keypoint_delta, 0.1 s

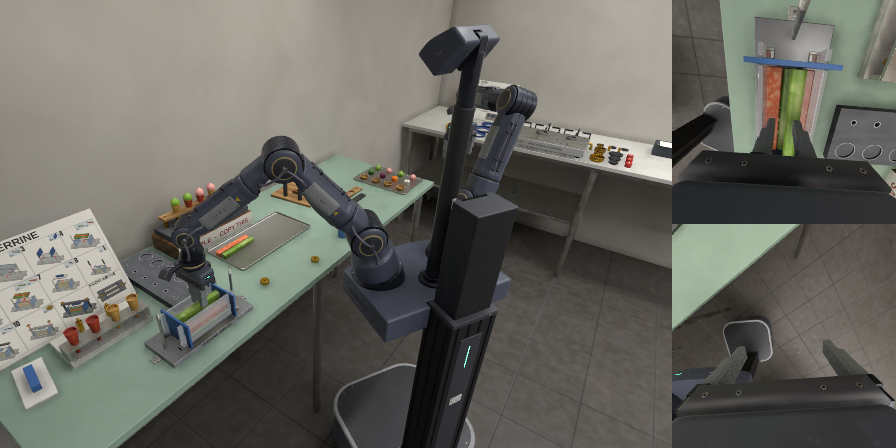R 501 573 1570, 0 100 0, 90 0 44, 110. L -362 785 901, 0 100 1, -82 0 57, 24. Base. Camera 888, 2 50 86, 100 -3 0

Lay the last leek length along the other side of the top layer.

R500500500 L501500500519499486479499513 B500500500
